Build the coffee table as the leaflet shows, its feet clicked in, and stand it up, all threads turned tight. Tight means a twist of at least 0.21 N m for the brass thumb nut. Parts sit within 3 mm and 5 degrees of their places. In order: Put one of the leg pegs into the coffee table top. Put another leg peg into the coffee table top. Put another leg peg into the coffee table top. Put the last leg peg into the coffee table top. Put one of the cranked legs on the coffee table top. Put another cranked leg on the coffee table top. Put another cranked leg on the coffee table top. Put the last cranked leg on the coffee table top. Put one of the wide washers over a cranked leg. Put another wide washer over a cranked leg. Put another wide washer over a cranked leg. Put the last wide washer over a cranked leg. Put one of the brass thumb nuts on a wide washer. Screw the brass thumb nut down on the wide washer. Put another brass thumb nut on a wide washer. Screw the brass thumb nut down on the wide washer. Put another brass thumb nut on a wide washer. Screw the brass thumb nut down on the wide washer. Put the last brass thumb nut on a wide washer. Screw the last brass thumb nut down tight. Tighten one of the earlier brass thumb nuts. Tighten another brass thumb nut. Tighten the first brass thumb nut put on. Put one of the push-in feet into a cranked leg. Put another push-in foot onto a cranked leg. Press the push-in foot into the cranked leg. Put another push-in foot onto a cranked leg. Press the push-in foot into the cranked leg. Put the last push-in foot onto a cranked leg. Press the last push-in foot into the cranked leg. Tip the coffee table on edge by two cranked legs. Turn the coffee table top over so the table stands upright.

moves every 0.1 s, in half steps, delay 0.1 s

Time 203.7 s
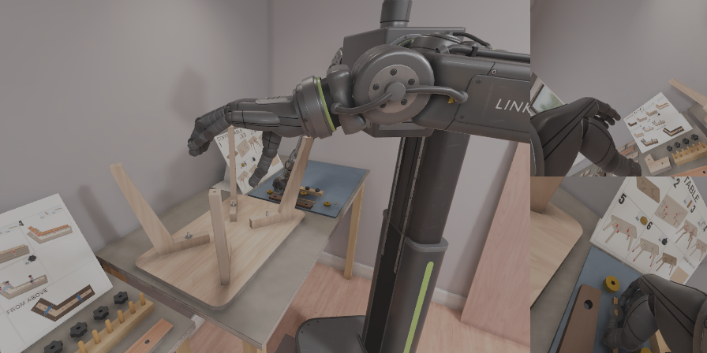C523 R517648544499600502443498582012t516522592i514556594m505537562r492534555l482533550e560545554 L486532335450585513582552478067t512501605i517421606m503421605r489421602l477420590e597518310

Ri501492498
Rt498505499
hold
R497506495500498500500i501491498
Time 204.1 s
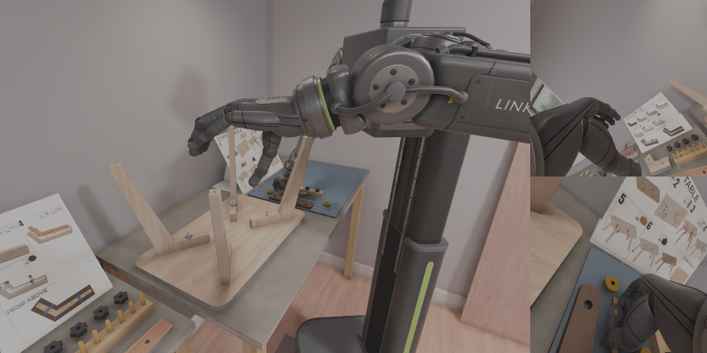C523 R517648544499600502443498582011t517522592i514555594m505537562r492534555l482533550e560545554 L486532335450585513582552478067t512501605i517421606m503421605r489421602l477420590e597518310

Rt498501499
Rt498501498
Ri502491497
Ri502491498
hold
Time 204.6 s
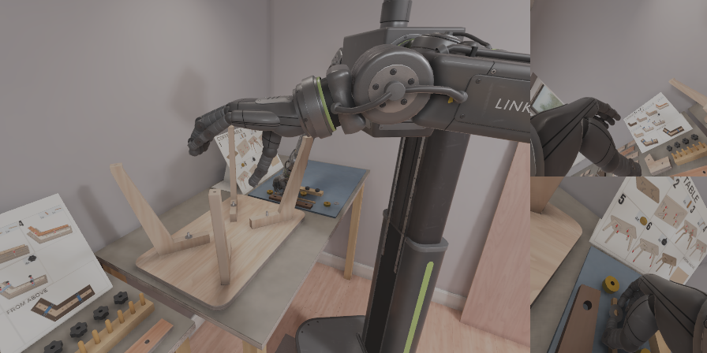C523 R517648544499600502443498582012t517521592i514554594m505537562r492534555l482533550e560545554 L486532335450585513582552478067t512501605i517421606m503421605r489421602l477420590e597518310

hold
Ri501490497
hold
Ri501494497
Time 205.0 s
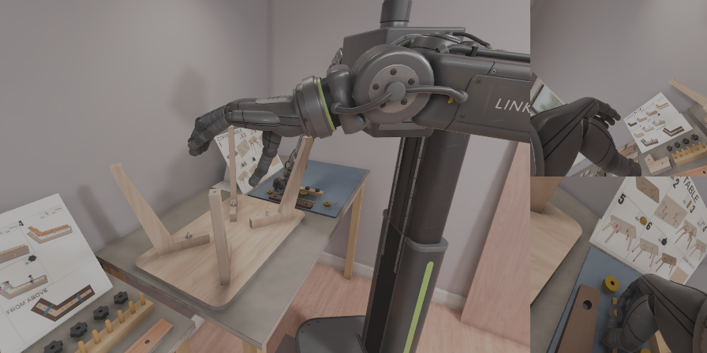C523 R517648544499600502443498582011t517521591i514553595m505537562r492534555l482533550e560545554 L486532335450585513582552478067t512501605i517421606m503421605r489421602l477420590e597518310

Rt498505498i502492495m500500499r500500499
Rt497506497i502490494m500500497r500500497l501500498
R497504493
Rt497505498i502490495m500500497
Rm500500497r500500498l500500498
hold
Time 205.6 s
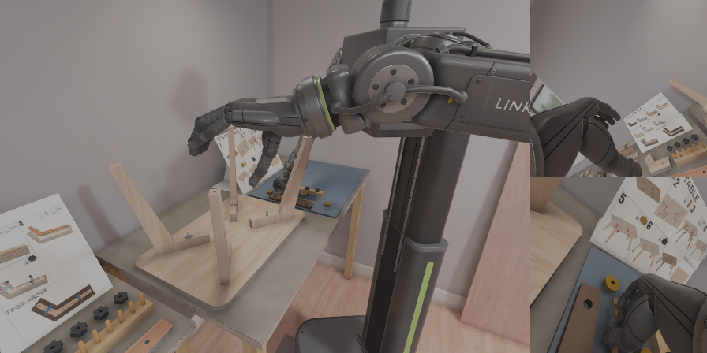C523 R517648544499600502443498582010t517522591i514554594m505537559r492534552l482533548e560545554 L486532335450585513582552478067t512501605i517421606m503421605r489421602l477420590e597518310

hold
R497484493m500500498r500500498l500501498
R495464493
R490442488498498498500
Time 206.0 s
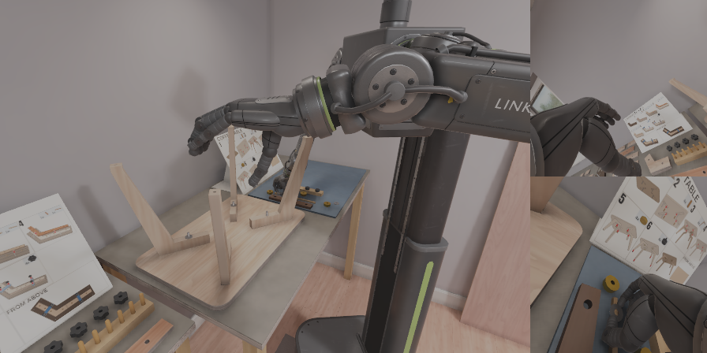C523 R518648544499600502443498582010t518522591i514554594m505537556r492534551l482533546e560545554 L486532335450585513582552478067t512501605i517421606m503421605r489421602l477420590e597518310

R480432479495498495500m500501499r500501499l500501499
R453440451482496488500t500502500i500498500
R431454424471492483500t500499501i500501502m500500508r500499506l500499506
R437472431474494486500t500503502i500498502
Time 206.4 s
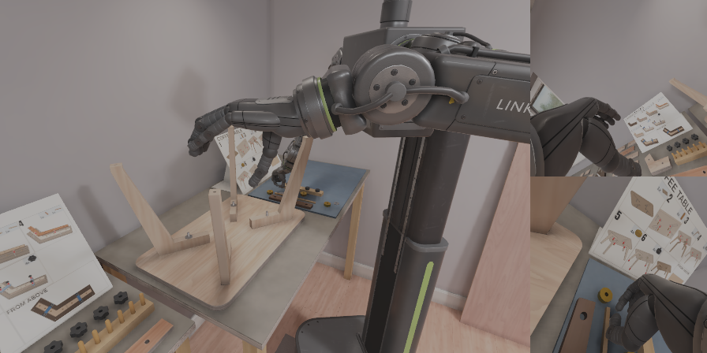C523 R515637540502600498442503581001t515527589i516544590m505537554r492535549l482535544e559537557 L486532335449585513582552478067t512501605i517421606m503421605r489421602l477420590e597518310

Rt500504501
R485496483495498497500t500505500
Rt500505500
R498502498t500505500
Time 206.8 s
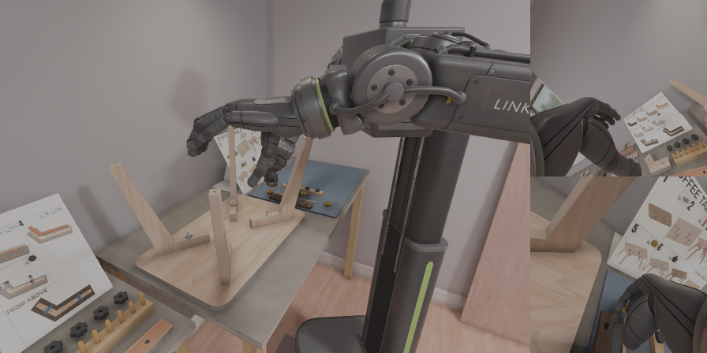C523 R507633531508599487440515578000t515530591i516543592m506537563r492533555l482533550e556537557 L486532335450585513583552478067t512501605i517421606m503421605r489421602l477420590e597518310

Rt500505500
R498502498t500500499i500499499
R517506524505486505500t500497500i500501500
R545512565512466511500t500490500i499510500 L497504493
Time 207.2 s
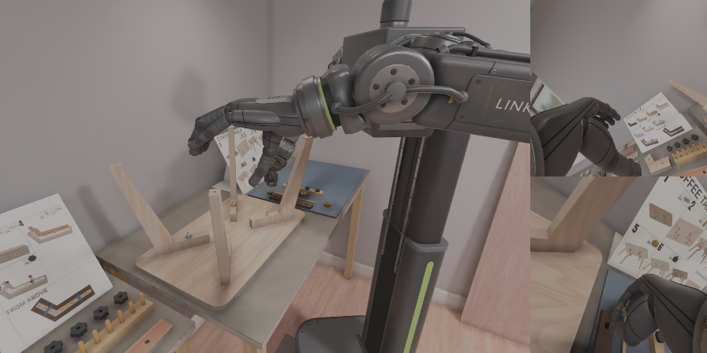C523 R507633531509599487440516578000t514534591i516543592m506537563r492533555l482533550e556537557 L486532335450585513582552478067t512501605i517421606m503421605r489421602l477420590e597518310

R569518599519450516500t500486500i498518500
R580518613521444519500t499486500i498517499
R565514588515454516500
R539510547509472508500
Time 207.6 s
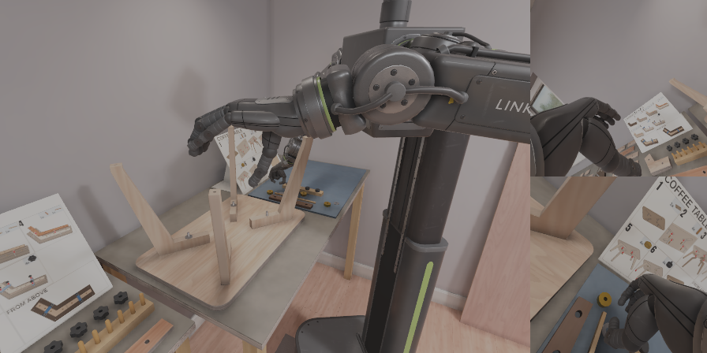C523 R517635546502600497422503563015t514520591i514559592m506537563r492533555l482533550e561529560 L486532335449585513582552478067t512501605i517421606m503421605r489421602l477420590e597518310

hold
hold
hold
hold
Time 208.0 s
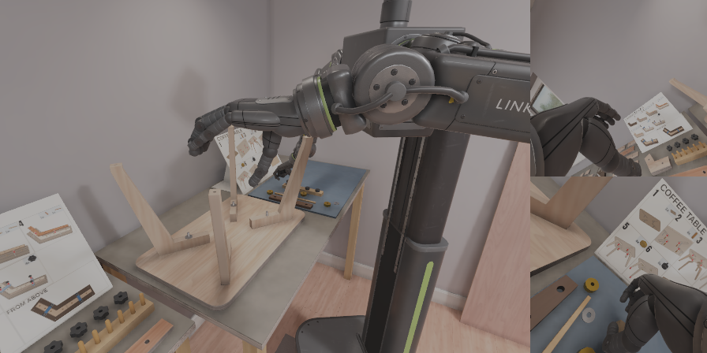C523 R522636552498600501415498552021t513516591i514563591m506537563r492533555l482533550e562526561 L486532335450585513582552478067t512501605i517421606m503421605r489421602l477420590e597518310

hold
hold
R497500497
R495500495
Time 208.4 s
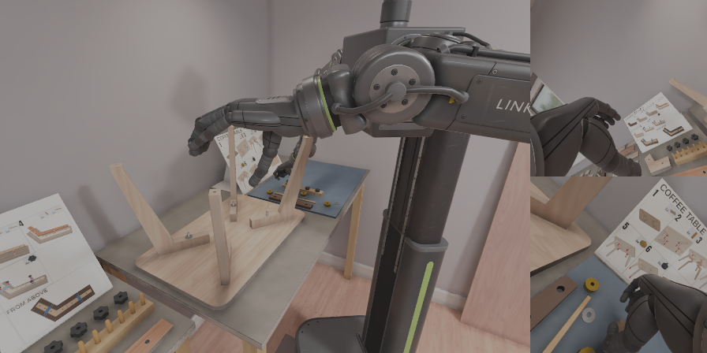C523 R522636552498600501415498552021t513516591i514563591m506537563r492533555l482533550e562526561 L486532335450585513582552478067t512501605i517421606m503421605r489421602l477420590e597518310

hold
hold
hold
R491510486
R485518474
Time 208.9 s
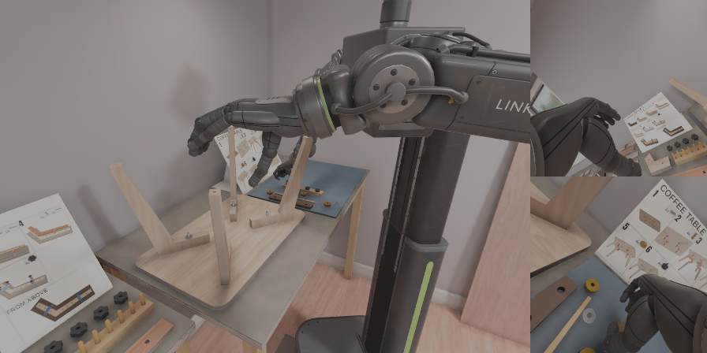C523 R522636552498600501415498553021t513516591i514563591m506537563r492533555l482533550e562526561 L486532335450585513582552478067t512501605i517421606m503421605r489421602l477420590e597518310

R484526470
R485530474
R490532481
R494530490
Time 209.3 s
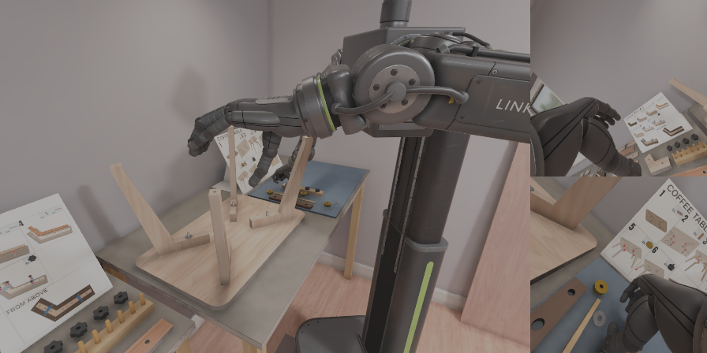C523 R520641548498600501415498553021t513516591i514563591m506537563r492533555l482533550e562533559 L486532335450585513582552478067t512501605i517421606m503421605r489421602l477420590e597518310

R497522495
hold
R497504497
hold
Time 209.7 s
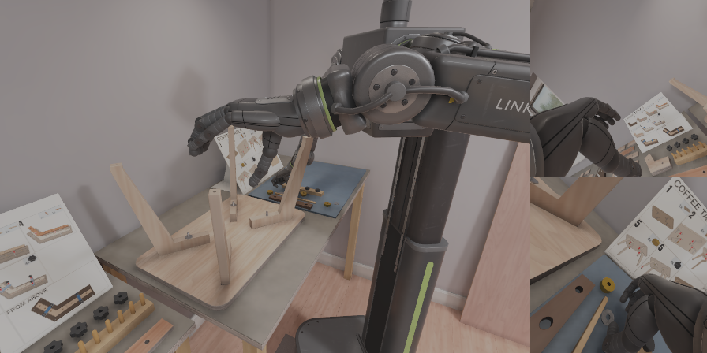C523 R520644547498600501415498553021t513516591i514563591m506537563r492533555l482533550e562535558 L486532335450585513582552478067t512501605i517421606m503421605r489421602l477420590e597518310

hold
R497504497
R496508499
R496512499
R497514497
